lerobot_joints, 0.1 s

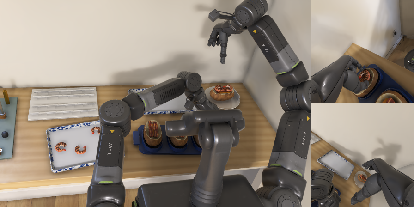R joints 133 31 -74 69 -98 103 -143, 560 -203 1226, 0 0 -100, 100 0 0, 96, tips 15 -12 123, 21 106 124, 4 106 125, -13 107 122, -28 104 102. L joints 106 -6 -85 61 121 -72 -49, 458 -191 940, 0 0 -100, 40 92 0, 20, tips 15 -22 124, 16 -70 125, 6 -45 62, -10 -43 56, -22 -42 51. Torso joints 184. Base. Camera -295 252 1732, 74 -22 -63, -20 -97 11
{"right_j1.pos": 133.2, "right_j2.pos": 31.3, "right_j3.pos": -73.6, "right_j4.pos": 69.3, "right_j5.pos": -97.8, "right_j6.pos": 103.0, "right_j7.pos": -143.3, "right_grip.pos": 100, "right_thumb_x.pos": 14.9, "right_thumb_y.pos": -12.0, "right_thumb_z.pos": 123.1, "right_index_x.pos": 21.1, "right_index_y.pos": 105.7, "right_index_z.pos": 124.2, "right_middle_x.pos": 3.9, "right_middle_y.pos": 106.3, "right_middle_z.pos": 125.3, "right_ring_x.pos": -12.5, "right_ring_y.pos": 106.7, "right_ring_z.pos": 121.6, "right_little_x.pos": -28.1, "right_little_y.pos": 104.4, "right_little_z.pos": 102.2, "left_j1.pos": 106.4, "left_j2.pos": -6.0, "left_j3.pos": -84.9, "left_j4.pos": 60.7, "left_j5.pos": 121.2, "left_j6.pos": -71.8, "left_j7.pos": -48.7, "left_grip.pos": 21, "left_thumb_x.pos": 15.2, "left_thumb_y.pos": -22.4, "left_thumb_z.pos": 124.0, "left_index_x.pos": 15.6, "left_index_y.pos": -69.8, "left_index_z.pos": 125.4, "left_middle_x.pos": 6.1, "left_middle_y.pos": -45.3, "left_middle_z.pos": 62.4, "left_ring_x.pos": -10.5, "left_ring_y.pos": -43.4, "left_ring_z.pos": 55.6, "left_little_x.pos": -22.2, "left_little_y.pos": -41.8, "left_little_z.pos": 50.8, "t1.pos": 184.2, "forward.pos": 0.0, "left.pos": 0.0, "turn_left.pos": 0.0}

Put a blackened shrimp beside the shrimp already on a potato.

{"right_j1.pos": 133.2, "right_j2.pos": 31.3, "right_j3.pos": -73.6, "right_j4.pos": 69.3, "right_j5.pos": -97.8, "right_j6.pos": 103.0, "right_j7.pos": -143.3, "right_grip.pos": 100, "right_thumb_x.pos": 14.9, "right_thumb_y.pos": -12.0, "right_thumb_z.pos": 123.1, "right_index_x.pos": 21.1, "right_index_y.pos": 105.6, "right_index_z.pos": 124.3, "right_middle_x.pos": 3.9, "right_middle_y.pos": 106.3, "right_middle_z.pos": 125.3, "right_ring_x.pos": -12.6, "right_ring_y.pos": 106.7, "right_ring_z.pos": 121.6, "right_little_x.pos": -28.2, "right_little_y.pos": 104.3, "right_little_z.pos": 102.2, "left_j1.pos": 106.4, "left_j2.pos": -6.0, "left_j3.pos": -85.0, "left_j4.pos": 60.7, "left_j5.pos": 121.2, "left_j6.pos": -71.8, "left_j7.pos": -48.7, "left_grip.pos": 5, "left_thumb_x.pos": 15.7, "left_thumb_y.pos": -26.4, "left_thumb_z.pos": 123.5, "left_index_x.pos": 15.6, "left_index_y.pos": -65.8, "left_index_z.pos": 124.4, "left_middle_x.pos": 6.1, "left_middle_y.pos": -44.5, "left_middle_z.pos": 63.1, "left_ring_x.pos": -10.3, "left_ring_y.pos": -42.8, "left_ring_z.pos": 55.7, "left_little_x.pos": -21.6, "left_little_y.pos": -41.4, "left_little_z.pos": 51.2, "t1.pos": 184.2, "forward.pos": 0.1, "left.pos": 0.0, "turn_left.pos": 0.0}
